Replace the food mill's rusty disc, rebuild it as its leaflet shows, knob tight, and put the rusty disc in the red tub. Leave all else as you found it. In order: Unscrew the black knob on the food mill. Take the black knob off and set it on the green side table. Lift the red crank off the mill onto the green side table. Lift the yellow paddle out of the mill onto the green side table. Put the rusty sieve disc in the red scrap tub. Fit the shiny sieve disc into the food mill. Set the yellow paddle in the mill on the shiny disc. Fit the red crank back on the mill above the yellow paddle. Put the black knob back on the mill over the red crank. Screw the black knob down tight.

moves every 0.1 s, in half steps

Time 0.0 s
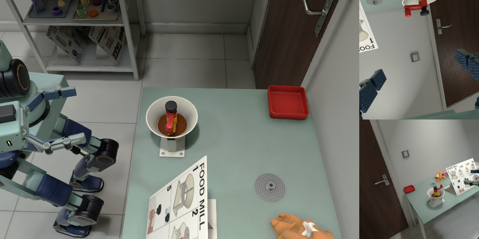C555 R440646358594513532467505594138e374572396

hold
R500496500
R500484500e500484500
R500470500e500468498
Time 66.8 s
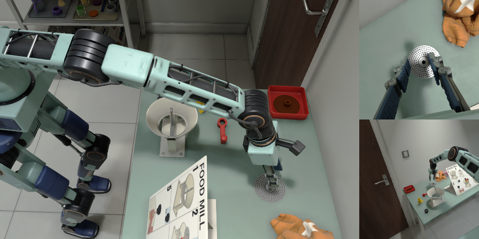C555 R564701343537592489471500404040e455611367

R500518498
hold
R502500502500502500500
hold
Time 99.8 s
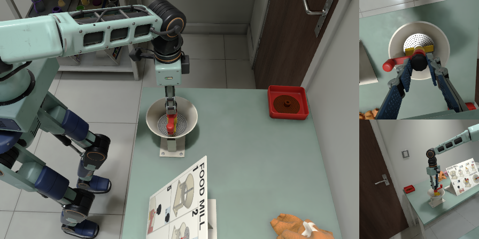C555 R493674387501600500498500600032e420581343

R500502500500546500500
R500502500500594500500
R500502500500610500500e497466530
R500504500500612500500
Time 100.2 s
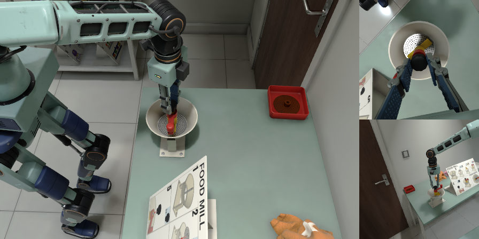C555 R493674387501600500559500580032e419576347

R500504500500610500500
R500504500500610500500e497470536
R500504500500610500500
R500504500500610500500
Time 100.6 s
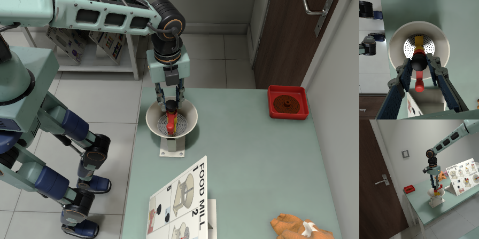C555 R493674387501600500599499511032e418569355

R500504500500612500500e501474538
R500504500500612500500
R500504500500612500500
R500504500498608502500
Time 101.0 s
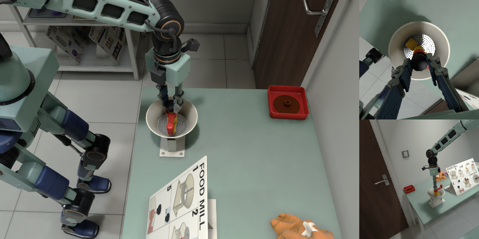C555 R493674387501600500575499434032e418563364

R502504500500610502500e503484534
R500502500500612500500
R500502500500610500500
R502502500500610500500
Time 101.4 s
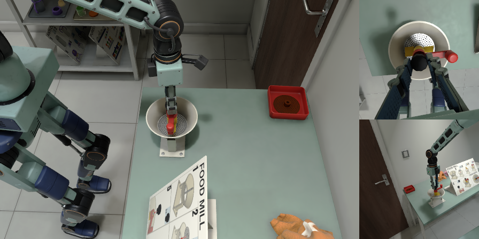C555 R493674387501600500501500400032e418559372

R502502500500612500500e503490528
R502502500500608500500
R500502500500610500500
R500502500500610500500
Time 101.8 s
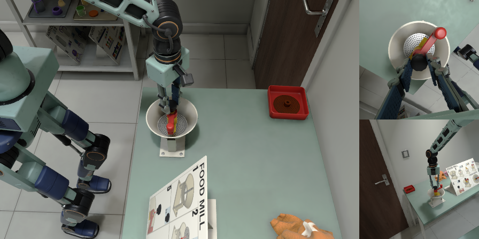C555 R493674387501600500426500432032e418556379

R500502500500610500500
R500502500500610500500
R500502500500610500500e502498520
R500502498500612500500
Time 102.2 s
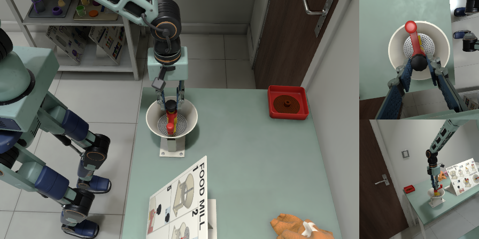C555 R493674387501600500400501510032e419555385

R500502498500610500500
R500502498500600500500
R500502498500562500500
R500502498500524502500
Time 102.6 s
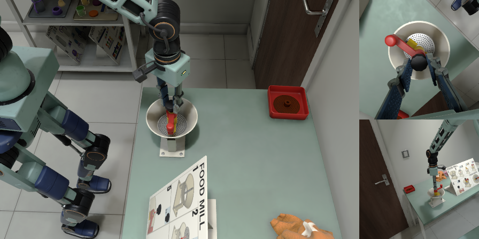C555 R493674387501600500423501563032e419554390

hold
hold
R500502498500498500514
hold
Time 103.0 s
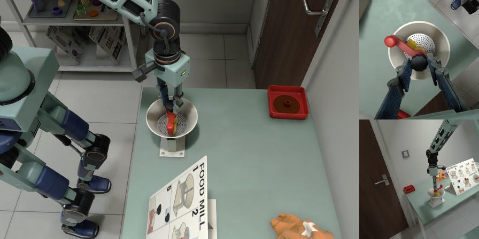C555 R493674387501600500423501564037e419554390

hold
hold
R500500502500492500500
R500500502500454500500
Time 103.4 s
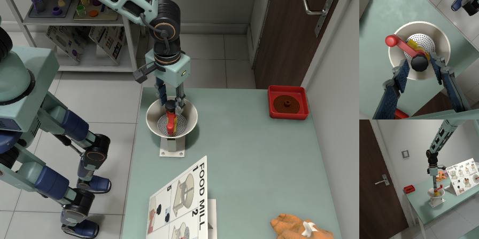C555 R493675387501600500418501558046e419555390

R500498500500412500500
R500498498500394500500e499504472
R500500500500390500500
R500500500500390500500
